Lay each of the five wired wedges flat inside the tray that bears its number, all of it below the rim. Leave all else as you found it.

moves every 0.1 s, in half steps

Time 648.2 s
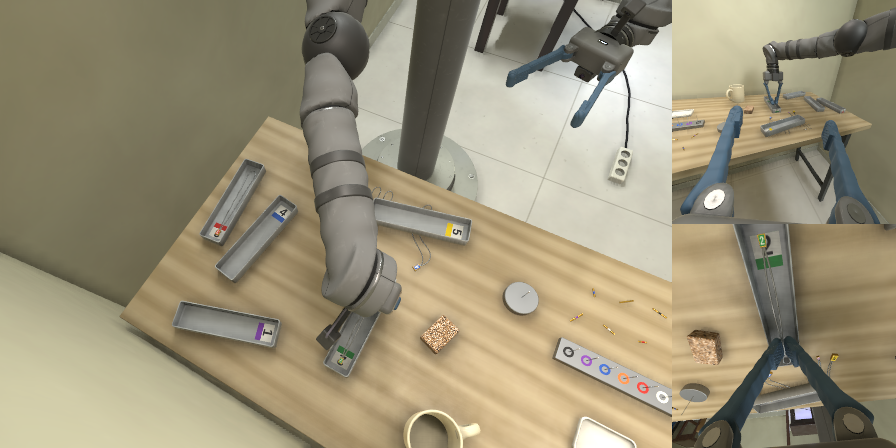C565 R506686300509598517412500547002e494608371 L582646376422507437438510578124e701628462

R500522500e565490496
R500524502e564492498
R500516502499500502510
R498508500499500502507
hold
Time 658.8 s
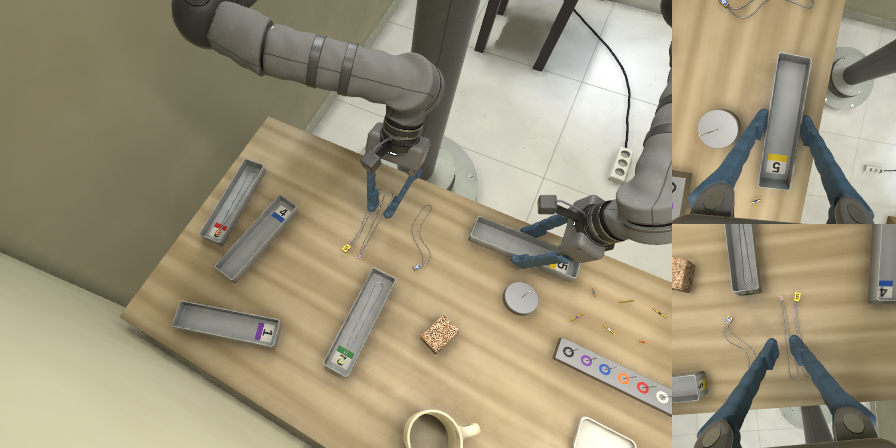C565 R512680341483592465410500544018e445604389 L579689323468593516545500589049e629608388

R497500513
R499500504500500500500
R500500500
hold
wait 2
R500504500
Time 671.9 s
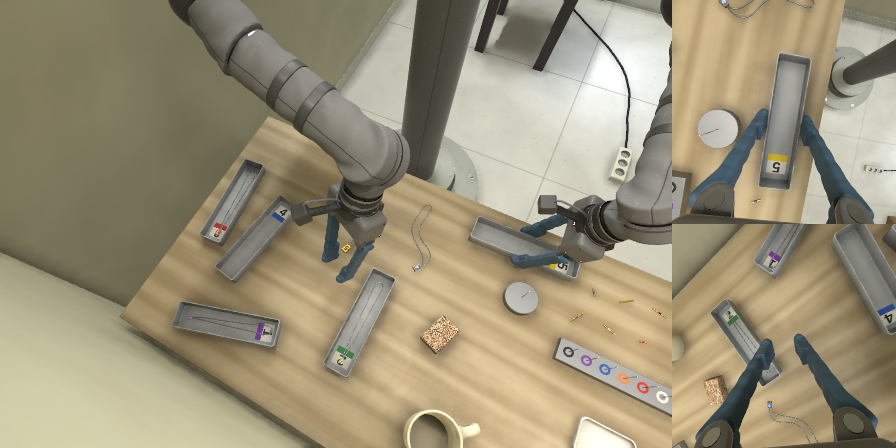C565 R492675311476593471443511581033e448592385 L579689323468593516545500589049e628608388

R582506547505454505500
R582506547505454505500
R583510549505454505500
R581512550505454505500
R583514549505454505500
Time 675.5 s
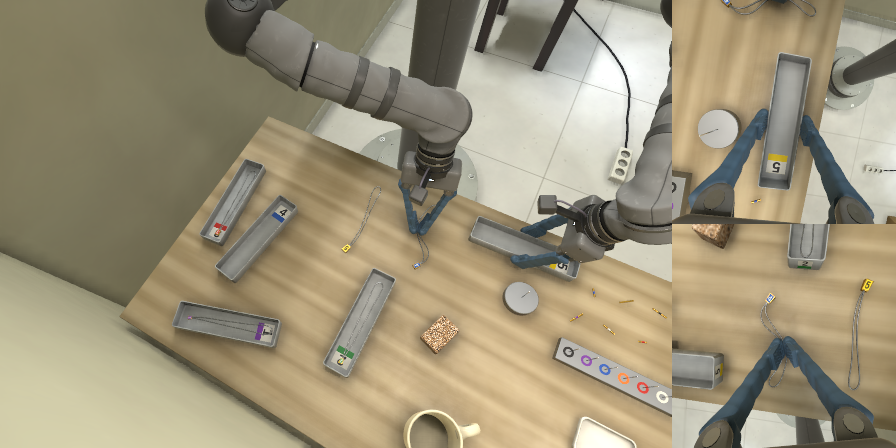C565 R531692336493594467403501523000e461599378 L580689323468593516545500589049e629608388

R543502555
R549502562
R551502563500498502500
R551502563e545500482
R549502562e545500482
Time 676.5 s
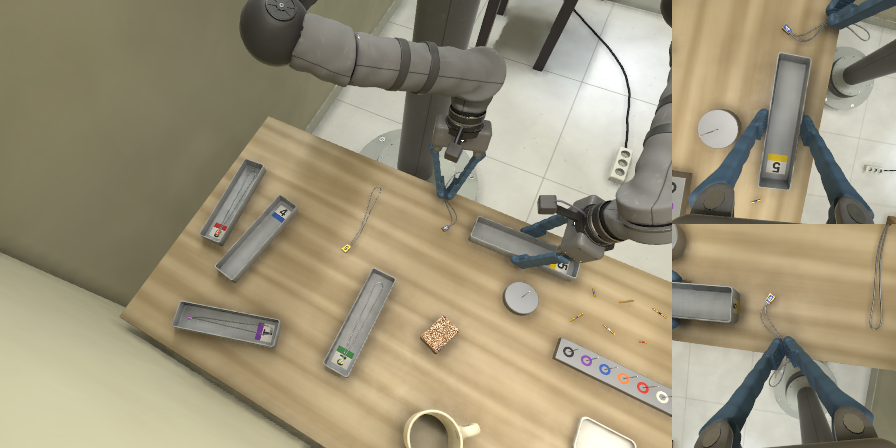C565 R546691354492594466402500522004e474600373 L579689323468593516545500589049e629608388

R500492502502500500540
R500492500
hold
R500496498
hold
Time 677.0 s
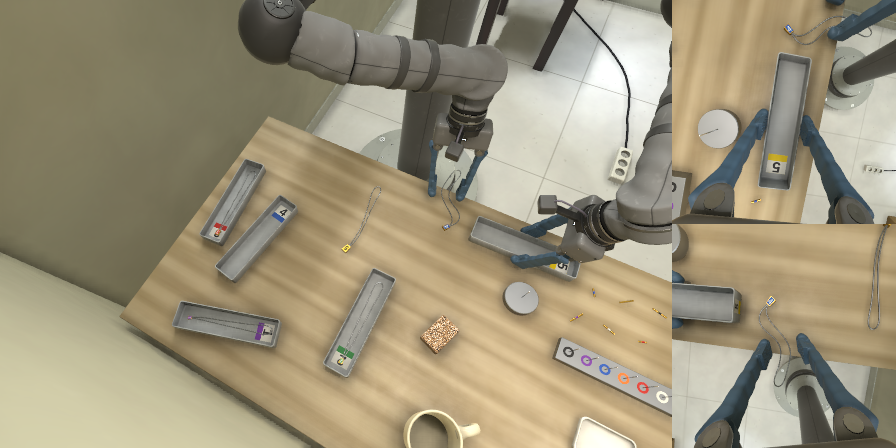C565 R546690354493594467402500522040e473599373 L580689323468593516545500589049e629608388

hold
hold
hold
hold
hold
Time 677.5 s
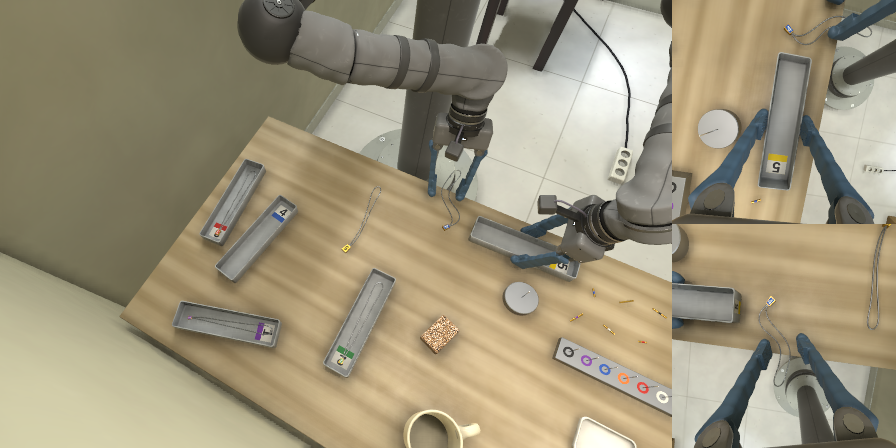C565 R546690354493594467402500522040e473599373 L579689323468593516545500589049e629608388

hold
hold
hold
hold
hold
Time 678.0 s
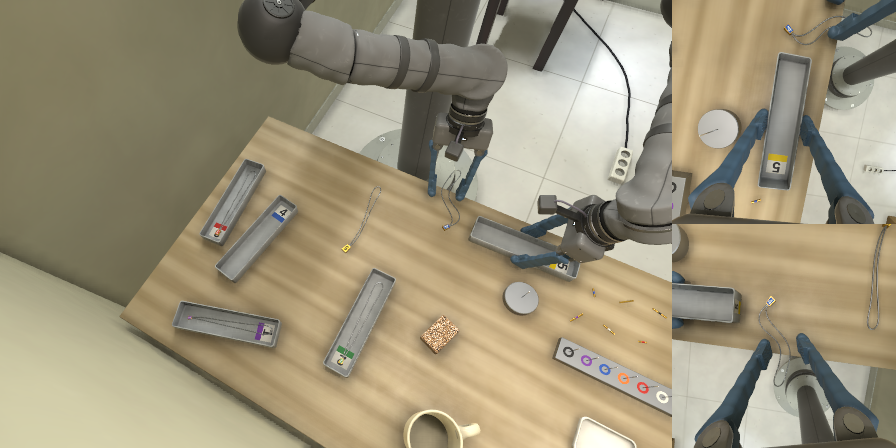C565 R546690354493594467402500522040e473599373 L579689323468593516545500589049e629608388

hold
R505500513500516500500
R512500524500532500500
R517500533500546500500e550504487
R518500532500548500500e560492485
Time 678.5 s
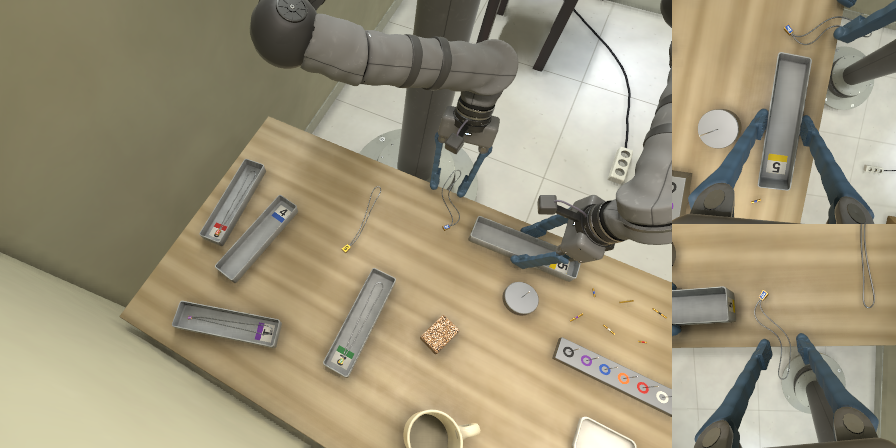C565 R548690358487594469408500539040e477600372 L580689323468593516545500589049e628608388

R517498533500550500500e559492487
R516500531500546500500
R510514524500534502500
R505526513
R501526504
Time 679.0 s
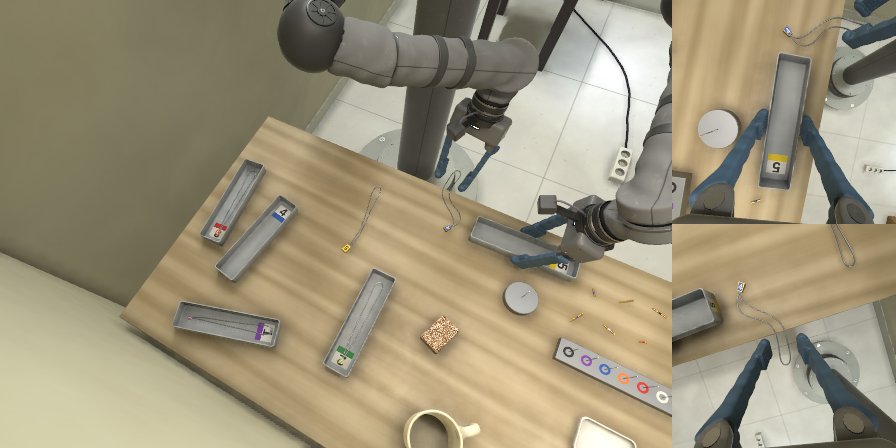C565 R551693363479594473421500561040e487601370 L579689323468593516545500589049e628608388

R500514500
hold
R500500500500500500460
R500500500
hold
hold
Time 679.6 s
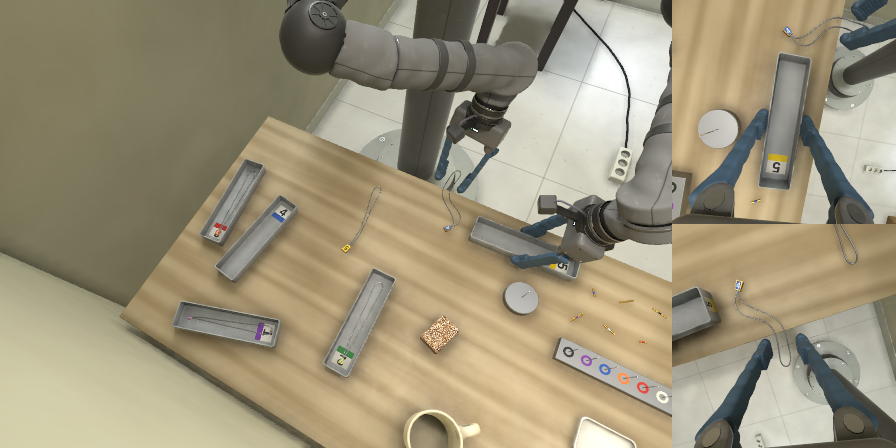C565 R551694363479594473421500561029e487602370 L579689323468593516545500589049e629608388

hold
hold
hold
hold
R500480500
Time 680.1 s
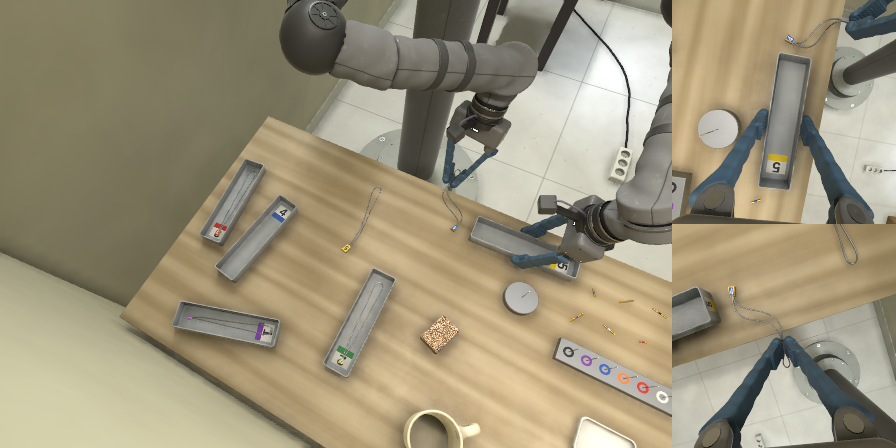C565 R551694363479594473421500561002e487602370 L579689323468593516545500589049e629608388

R498454499
R488420484
R478402468
R478418468500500500500
R482448478
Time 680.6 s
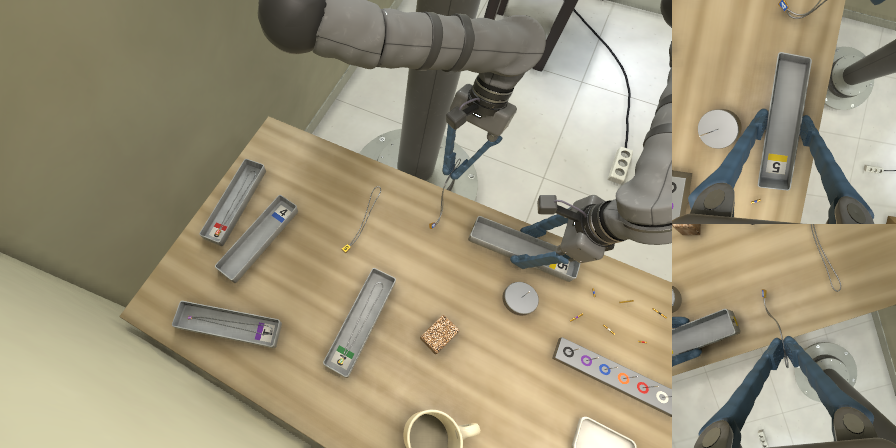C565 R547678359479594473421500561001e482592370 L579689323468593516545500589049e629608388

hold
hold
hold
hold
hold
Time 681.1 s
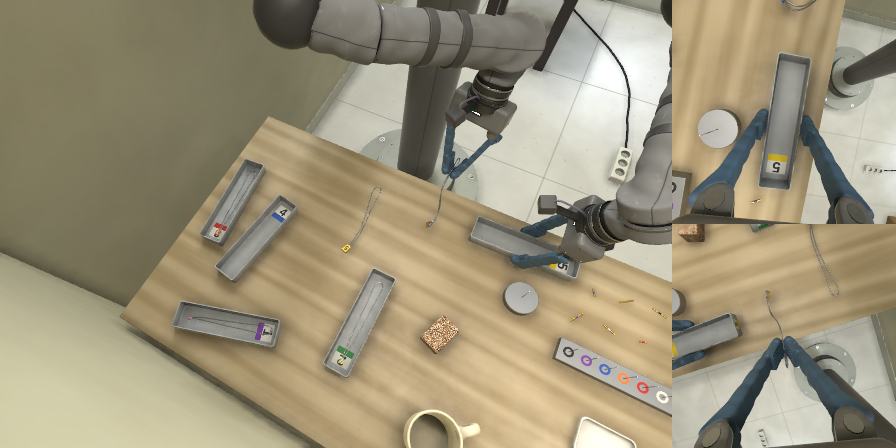C565 R547676358479594473421500561001e481590371 L580689323468593516545500589049e629608388

hold
hold
hold
hold
hold
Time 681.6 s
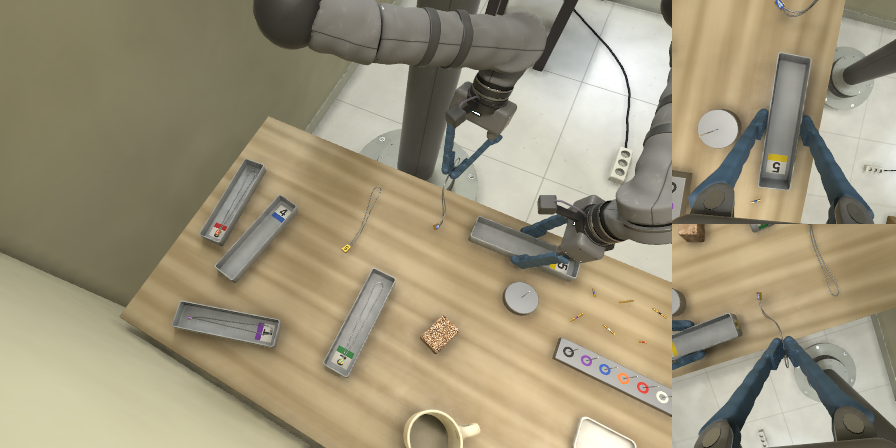C565 R547676358479594473421500561001e481590371 L579689323468593516545500589049e629608388

hold
hold
hold
R487478497
R471458493
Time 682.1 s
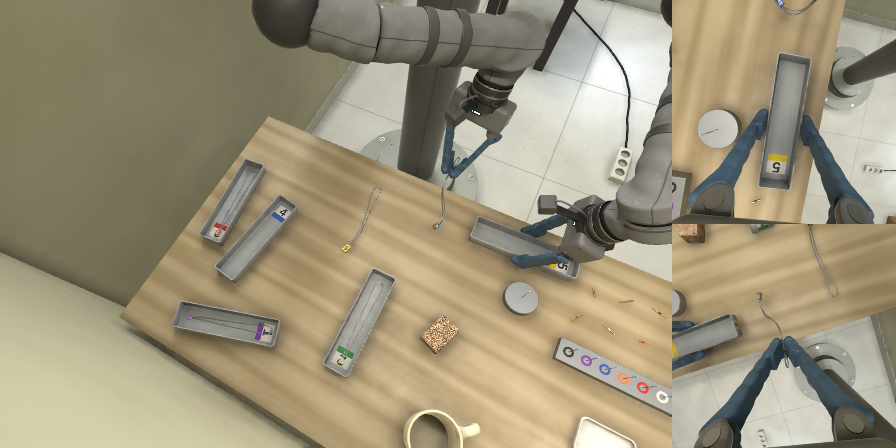C565 R546675358479594473421500561001e481590371 L580689323468593516545500589049e629608388

R451456487498502500500
R435470486499504502500
R413484483497506505500
R395486477495506505500
R383488476495508505500
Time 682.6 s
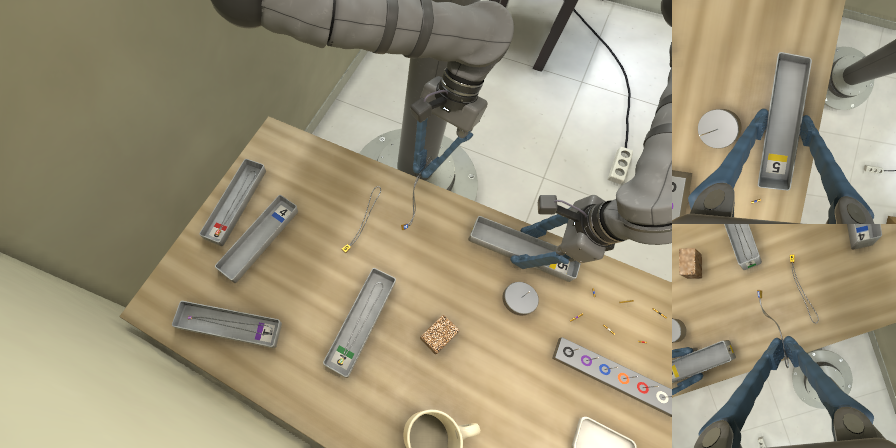C565 R529669354477593471423500564001e467584375 L579689323468593516545500589049e629608388

R380488472495508505500
R378492473495508505500
R378494473494508508500
R376498475494510508500 L500500500
R378502473494510508500e424492558
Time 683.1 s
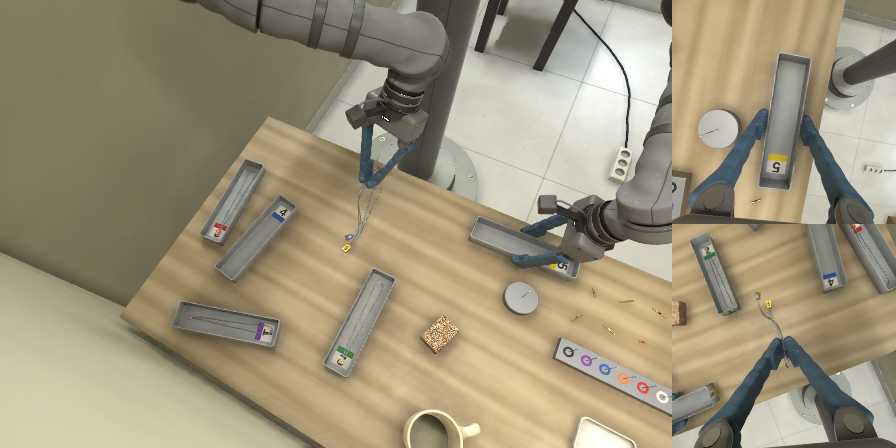C565 R503667349471591469427500568001e447582386 L579689323468593516545500589049e629608388

R378506473495510505500e427496562
R378508473493508506500
R378512475493508506500
R378516475493508506500
R378520475496508507500
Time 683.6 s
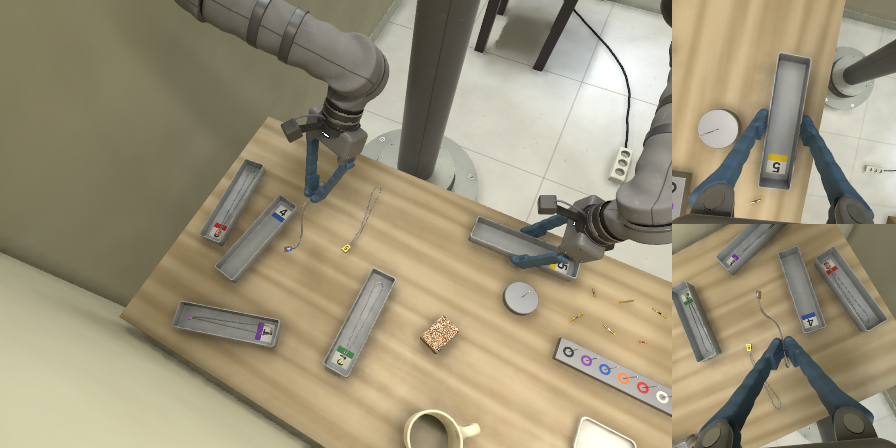C565 R477670343466588468431500573001e432583400 L579689323468593516545500589049e629608388

R382522474496508507500
R395520477495508505500
R413518483495506503500
R439512488495504503500
R461508491e489500515
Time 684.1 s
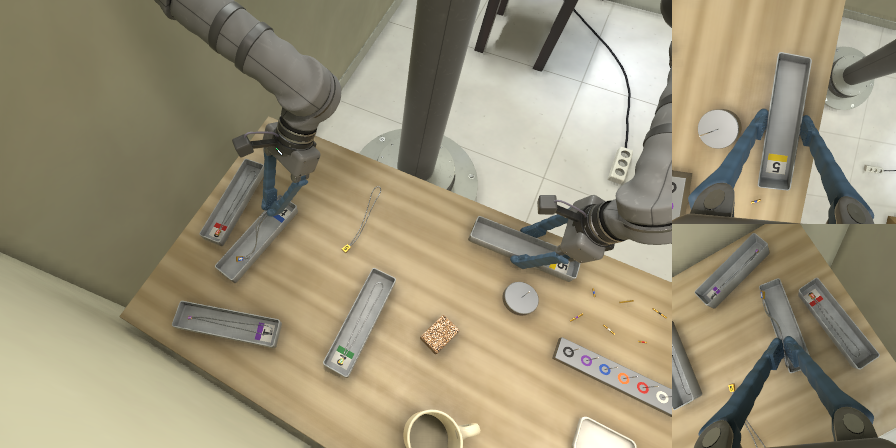C565 R458674339462586467435500576001e423587410 L579689323468593516545500589049e629608388

R480504495
hold
hold
hold
hold
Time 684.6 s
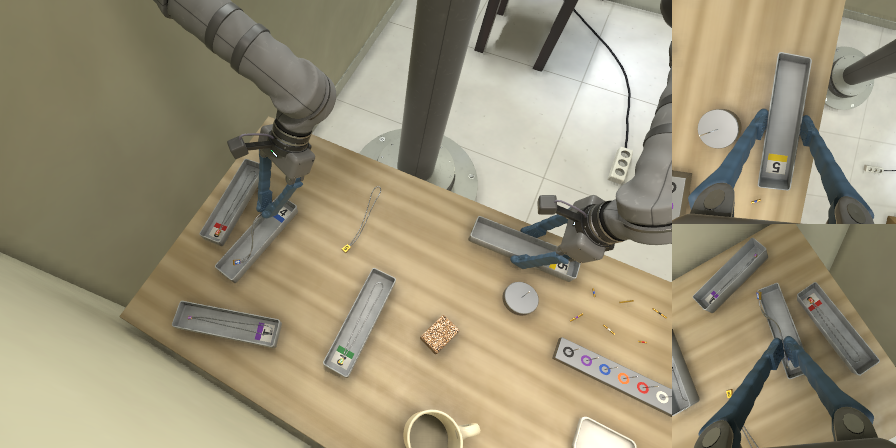C565 R456674338461586466435500576001e423586411 L579689323468593516545500589049e628608388

hold
R502504501500510500500
R505512503500518500500
R505524503500518500500
R503534503
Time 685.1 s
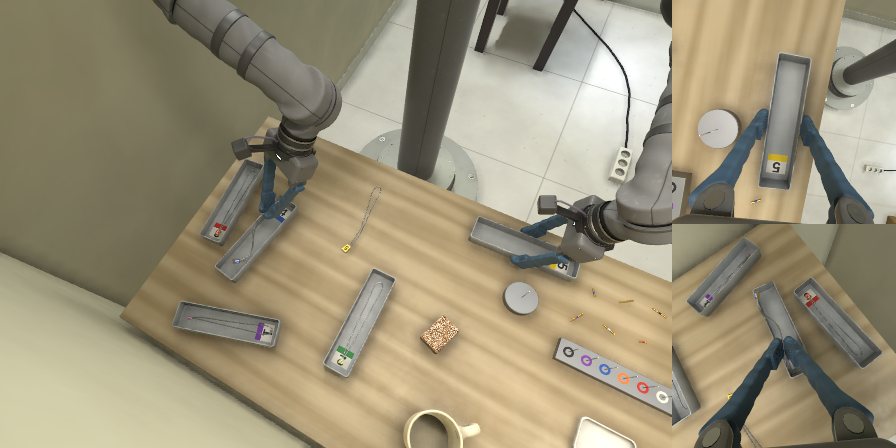C565 R457676339459586469440500580001e425586408 L580689323468593516545500589049e628608388

R500540502
R500542500
R502534500
R502524500
hold
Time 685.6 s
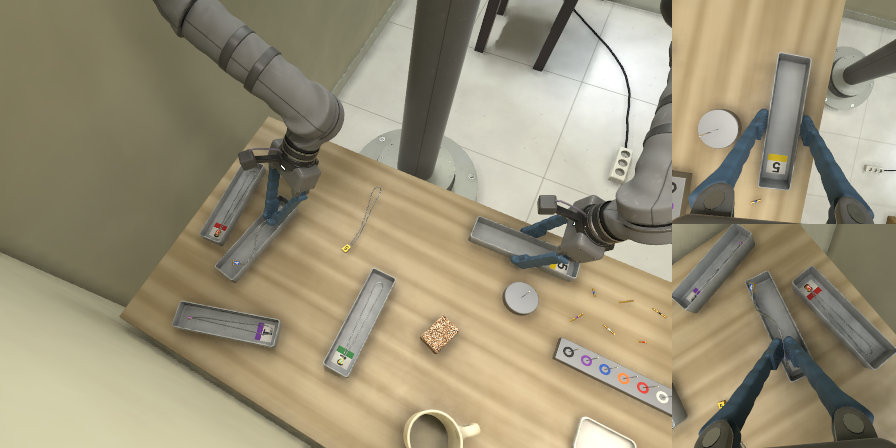C565 R457683339458586470442500581001e427590405 L579689323468593516545500589049e628608388

hold
hold
hold
hold
R497490505500510500500
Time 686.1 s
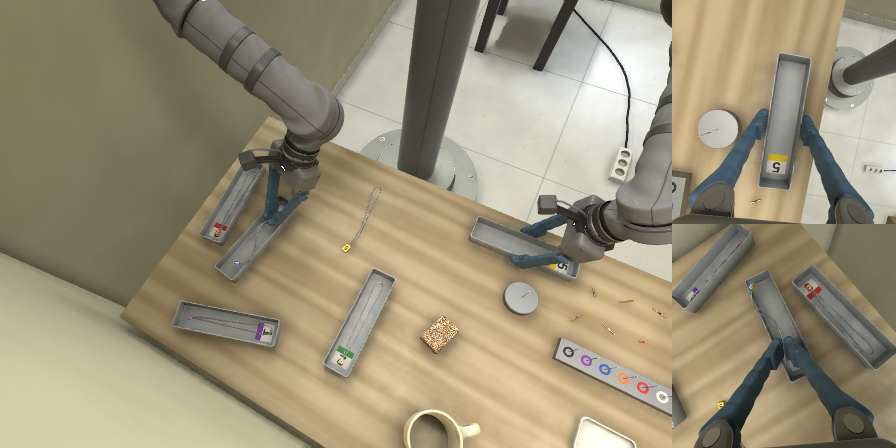C565 R457684339458586470442500581001e427590405 L579689323468593516545500589049e628608388

R496480509500518500500
R496480509500522500500
R497490505500516500500
R498506500
R500516500500500502500
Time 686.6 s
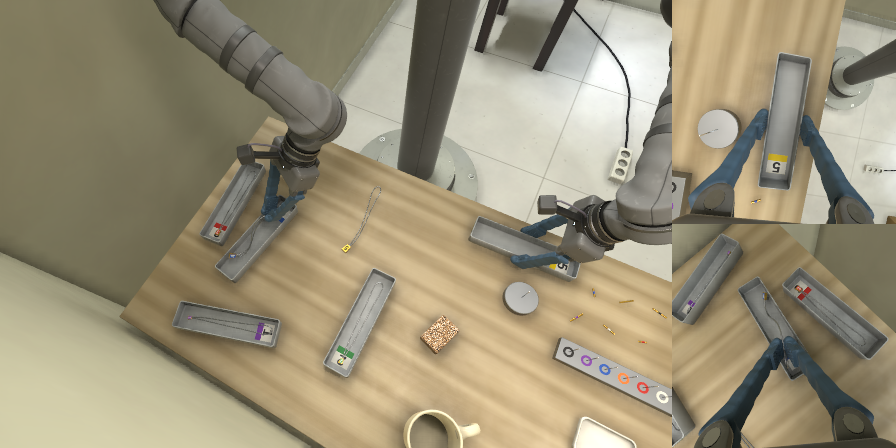C565 R456682340455586475451500587001e427589404 L579689323468593516545500589049e628608388

R503518497500490500500
R505512497500484500500
R505506497500484500500
R503502497500486500500
hold
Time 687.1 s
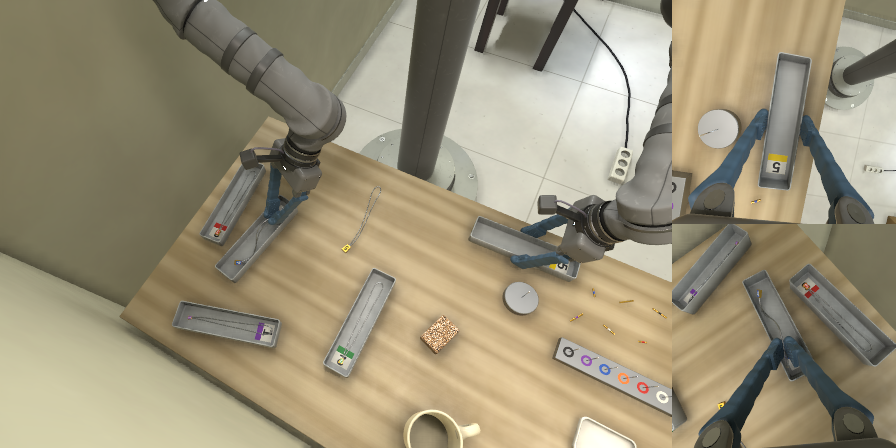C565 R457684339458586471443500582001e427590405 L580689323468593516545500589049e628608388

hold
R500500500
hold
hold
R500500500500500500522
hold
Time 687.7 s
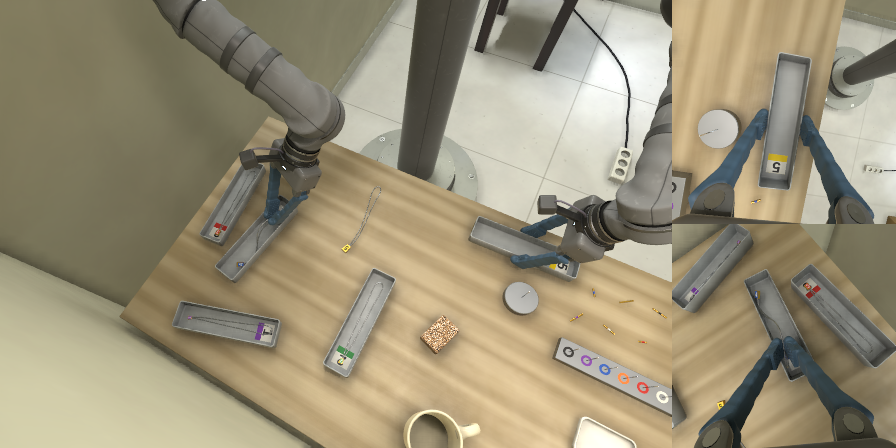C565 R457684339458586470443500582001e427590405 L579689323468593516545500589049e628608388

hold
hold
hold
hold
hold
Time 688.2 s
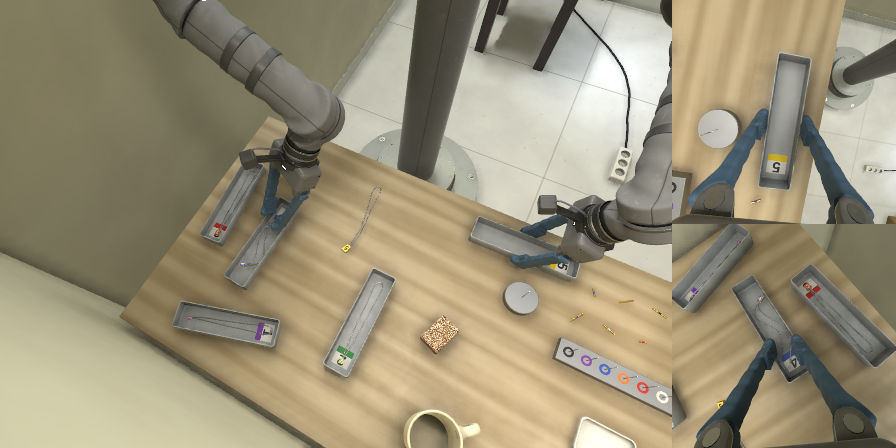C565 R457684339458586470442500582023e427590405 L579689323468593516545500589049e628608388

hold
hold
hold
R500488500
R504476501
R521470503502492500500e500482500
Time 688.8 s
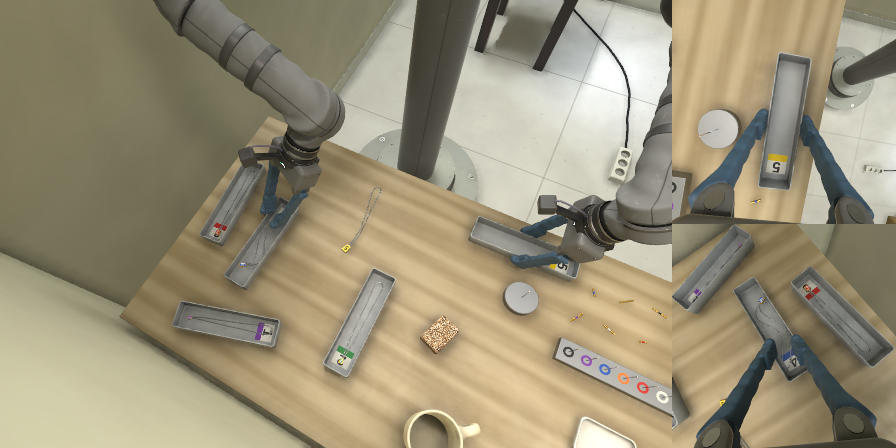C565 R457682339458586470442500582023e426590406 L579689323468593516545500589049e628608388

R542472504503484497500e504480493
R570476507507474496500
R589480509509468494500
R602486512511464493500
R604490511510462491500
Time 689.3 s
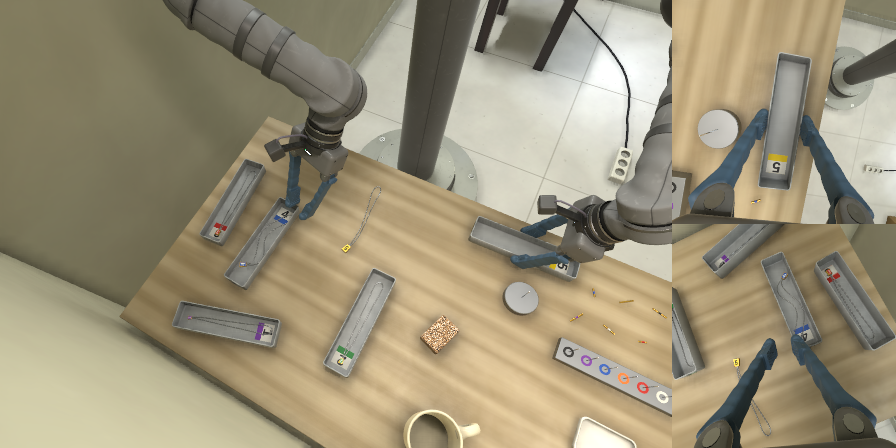C565 R474677341468589467427498568023e429586403 L579689323468593516545500589049e628608388

R604496511510462491500
R604504513510462491500
R604510513510462491500e534498463
R604516513510462491500
R591516510509466494500
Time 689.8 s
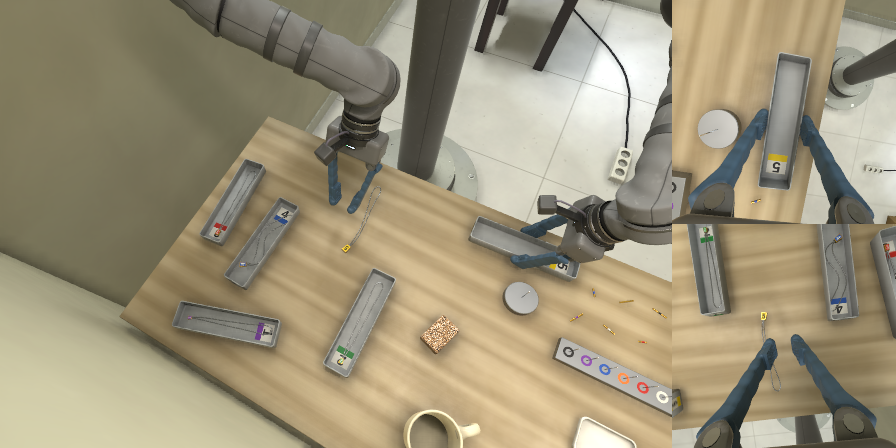C565 R496679344482593467411499545023e435586395 L579689323468593516545500589049e628608388

R574516508507472494500
R553512505505480495500
R534508504503486495500
R519504503
hold
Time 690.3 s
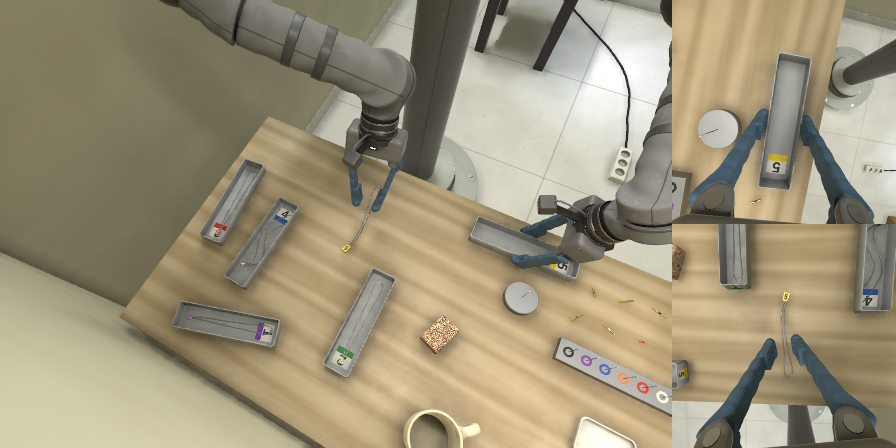C565 R505681345488594468406500534023e440587391 L579689323468593516545500589049e628608388

hold
hold
hold
R500522500
R500542500500498500500
R500556500
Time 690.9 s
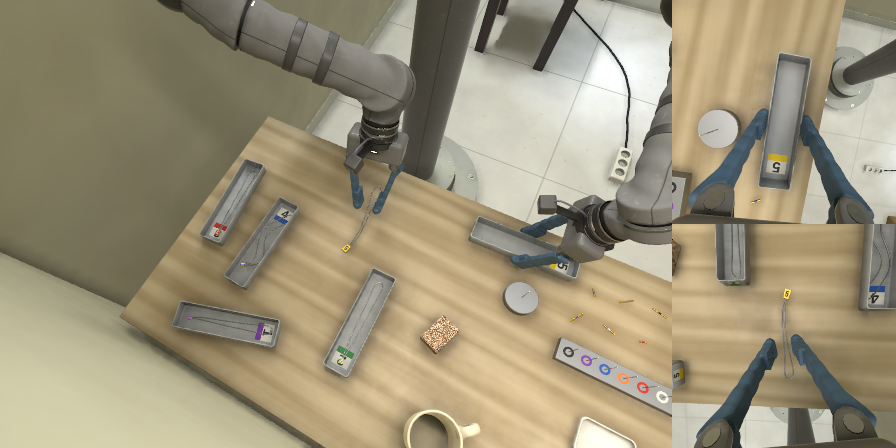C565 R505685345489594468406500533023e440589391 L579689323468593516545500589049e628608388

R500552500
R500540500
R500526500500500500477
R500514500
R500506500
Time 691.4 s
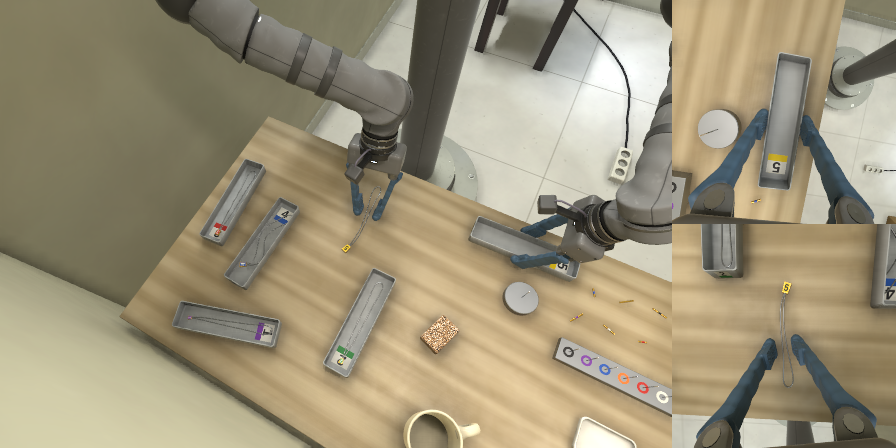C565 R505691345489594468406500533017e442593390 L579689323468593516545500589049e628608388

hold
hold
R500502500
hold
hold
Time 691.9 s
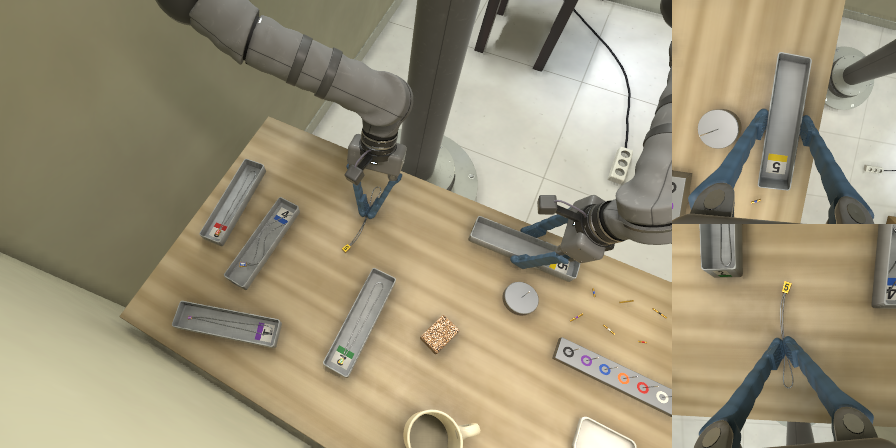C565 R505692345489594468406500533000e442594390 L579689323468593516545500589049e628608388

hold
hold
hold
R504502516e503494497
R510502532
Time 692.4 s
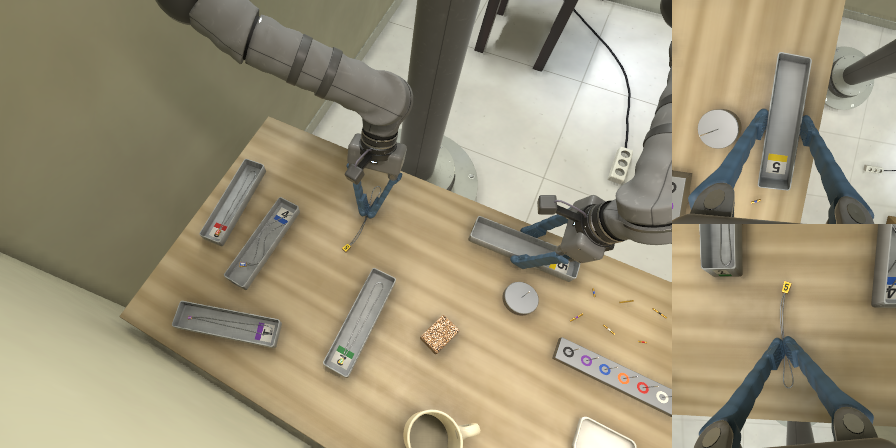C565 R506692346489594468406500533000e442593390 L579689323468593516545500589049e628608388

R518502557
R524502570
R526502578
R527502582
R527502584
